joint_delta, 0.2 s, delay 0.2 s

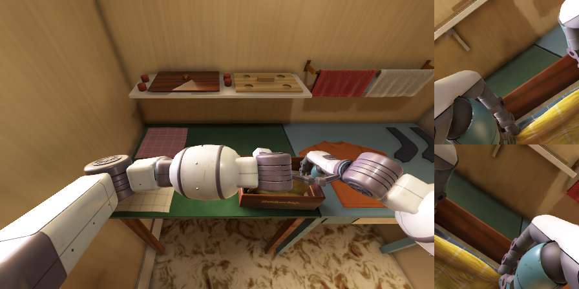R joints 16 67 -11 135 31 -67 51, 542 -342 143, 9 -1 -100, 100 -2 9, 0, tips 22 54 150, 30 70 153, 6 67 152. L joints 78 15 -83 119 17 -103 84, 553 -163 144, 9 0 -100, -99 6 -9, 0, tips 22 -49 153, 33 -63 155, 6 -59 154. Torso joints 495. Base. Head 0 46. Camera 187 0 683, 70 0 -72, 0 -100 0

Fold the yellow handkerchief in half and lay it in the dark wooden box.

R512494493494501497494500t502515494i500487495m500498499 L501501503492501508495500t503475490i497516492m501507496 B500500500
